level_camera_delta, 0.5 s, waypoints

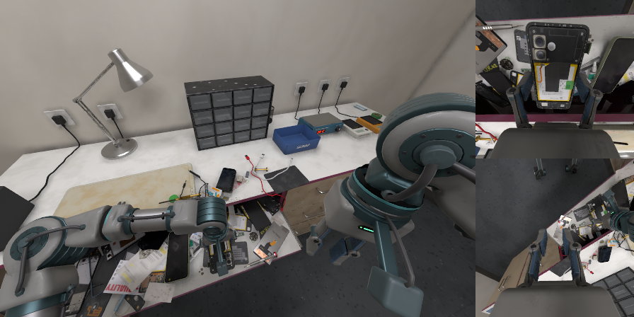R 148 297 94, -10 99 -9, -94 -6 34, 28. L -62 564 199, 0 100 7, -98 1 -22, 76. Base. Camera 655, 0 68 74, 100 0 0

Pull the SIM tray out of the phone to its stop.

R440533526475525526500 L483402490510569506490 B500499500
